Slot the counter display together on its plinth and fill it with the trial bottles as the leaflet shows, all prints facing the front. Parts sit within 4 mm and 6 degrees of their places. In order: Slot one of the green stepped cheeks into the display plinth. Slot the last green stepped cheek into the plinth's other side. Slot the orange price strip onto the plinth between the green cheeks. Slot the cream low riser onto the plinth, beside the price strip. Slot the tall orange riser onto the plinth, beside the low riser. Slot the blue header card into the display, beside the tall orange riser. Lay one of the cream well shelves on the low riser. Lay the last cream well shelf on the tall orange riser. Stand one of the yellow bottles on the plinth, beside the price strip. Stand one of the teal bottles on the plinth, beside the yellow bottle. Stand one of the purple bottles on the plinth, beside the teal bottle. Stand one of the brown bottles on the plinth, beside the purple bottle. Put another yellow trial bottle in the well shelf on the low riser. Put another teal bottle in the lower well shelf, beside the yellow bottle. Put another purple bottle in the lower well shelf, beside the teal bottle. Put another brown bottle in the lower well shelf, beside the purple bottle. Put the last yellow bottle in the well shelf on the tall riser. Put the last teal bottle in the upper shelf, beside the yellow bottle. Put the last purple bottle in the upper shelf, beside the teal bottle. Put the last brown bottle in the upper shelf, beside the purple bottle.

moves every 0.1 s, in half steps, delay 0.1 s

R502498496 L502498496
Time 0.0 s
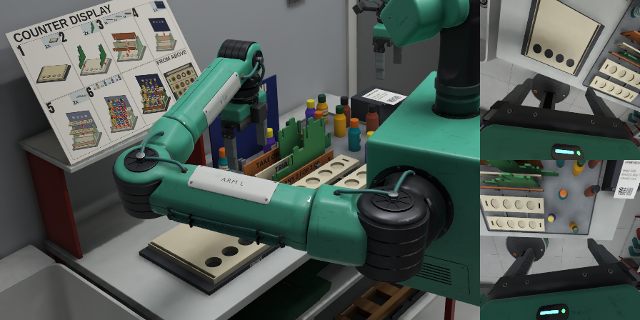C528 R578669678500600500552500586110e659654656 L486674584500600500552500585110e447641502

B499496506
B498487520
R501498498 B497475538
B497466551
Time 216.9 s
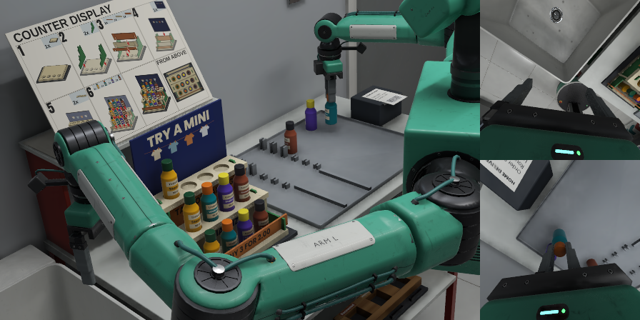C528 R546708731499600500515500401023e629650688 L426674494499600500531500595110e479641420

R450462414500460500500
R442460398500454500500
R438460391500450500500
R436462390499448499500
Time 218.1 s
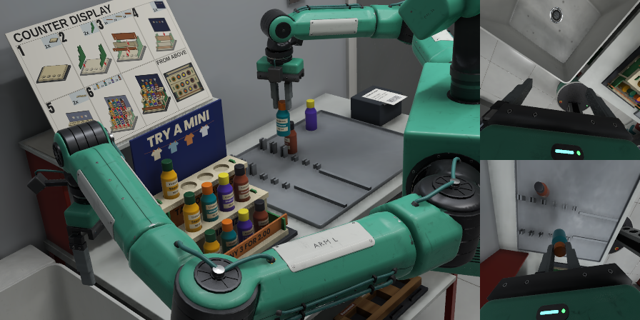C528 R507685667500600500594500465023e596642691 L426674494499600500531500595110e479641420

R436464393499448501500e395470477
R434464393500450500500e393468470
R432468394500450500500
R429470394499450501500
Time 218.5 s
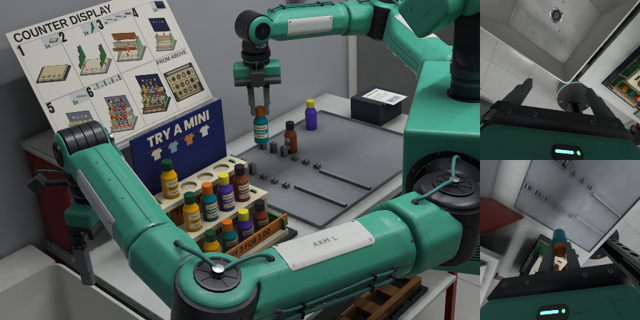C528 R492678644500600500600500503023e574636687 L426674494499600500531500595110e479640420

R425476399499450501500
R421480403499452501500e389484436
R417484404499452501500e394486429
R414488407499452501500e396490421
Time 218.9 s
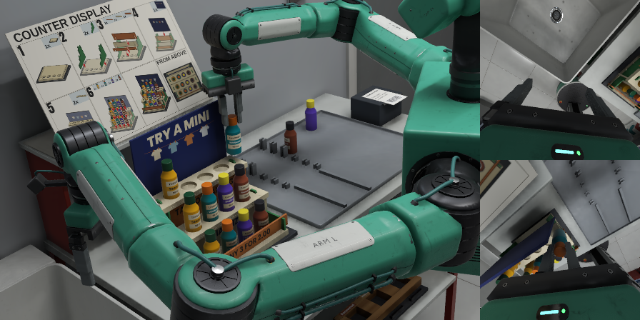C528 R475673622500600499592500540023e550632675 L425674494499600500531500595110e479640420

R416496414500454503500e405496418
R422500423500458503500e419498420
R439506439500468503500
R458514457499478501500
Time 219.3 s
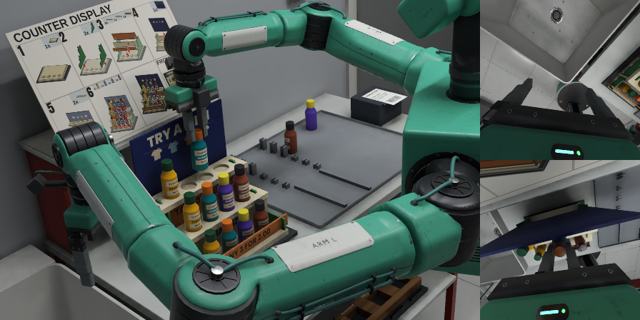C528 R456671603500600499573500569023e530630658 L425674494499600500531500595110e479640420

R480522481499488501500
R496526496
R503518503
R504506504
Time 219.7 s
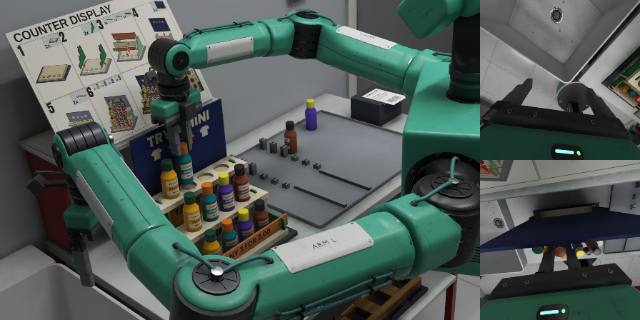C528 R450676596500600499565501576023e525632652 L425674494499600500531500595110e479640420

hold
hold
hold
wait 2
R504496504
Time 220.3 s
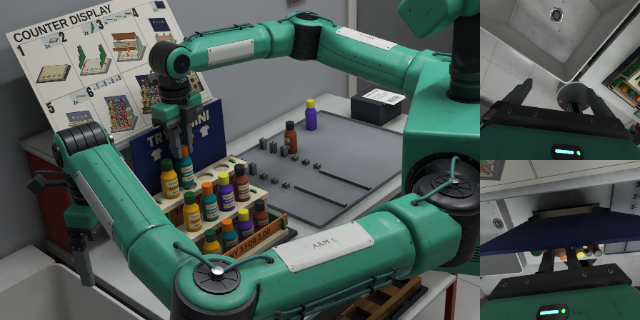C528 R450677597500600499565501576023e525633653 L425674494499600500531500595110e479640420

hold
hold
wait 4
R504502501503500497500
R507506501504498496500
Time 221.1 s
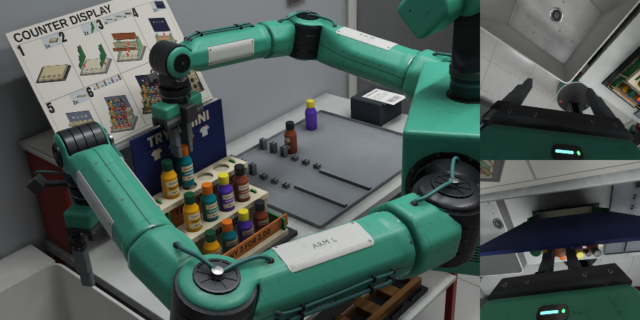C528 R450677597500600499565501576023e525633653 L425674494499600500531500595110e479640420

R506510500
R504514501
R504512501
R504510501
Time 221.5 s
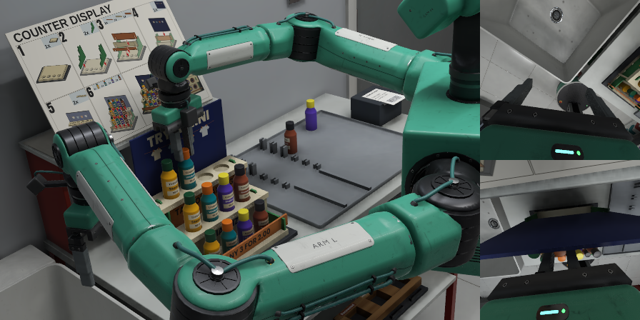C528 R451679597502600501564498577023e524634652 L425674494499600500531500595110e479640420

hold
hold
hold
R501504501501500499511
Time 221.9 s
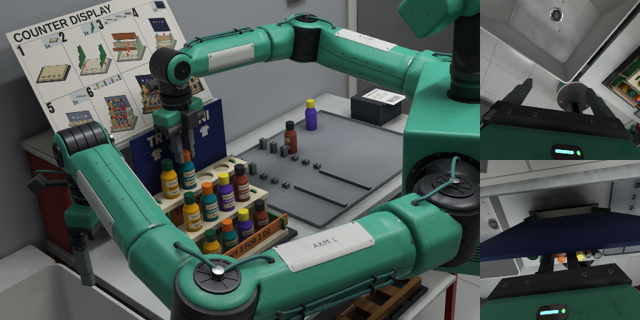C528 R451680597502600501564498576023e524634652 L426674494499600500531500595110e479640420

hold
hold
R504498501
hold
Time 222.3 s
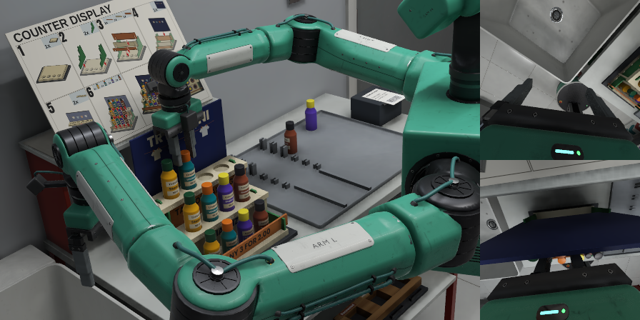C528 R451681597502600502564497576034e524635652 L425674494500600500531500595110e479640420

hold
hold
R501480501
R504458504
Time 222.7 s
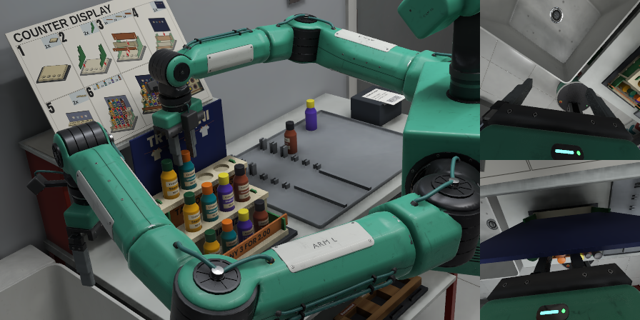C528 R451681597502600502564497576034e524634652 L425674494499600500531500595110e479640420

R514436511e507470501
R527426523499500501500e520462514
R554438548
R578464572500498500500
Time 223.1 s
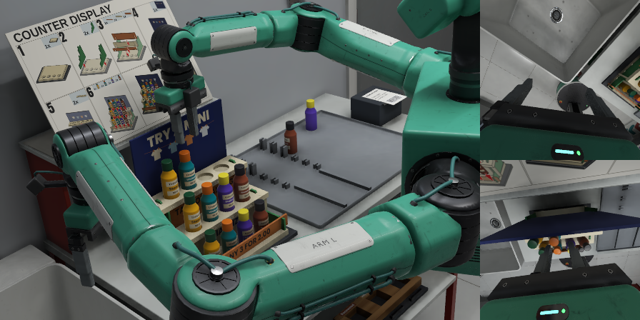C528 R455667601502600501564498577034e527628654 L425674494500600500531500595110e479640420

R591488587
R596504594499496499503e593514583
R594516598e600520578
R589522601e604524571
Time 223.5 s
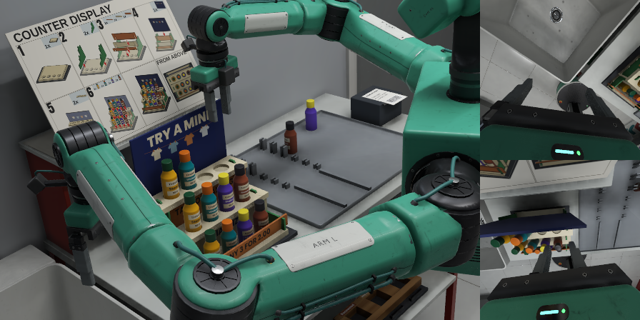C528 R474665619501600501563498578037e544628670 L426674494499600500532500595110e479640420

R582526605500500500500
R576526608
R571528611500502500500
R564528613500504500503
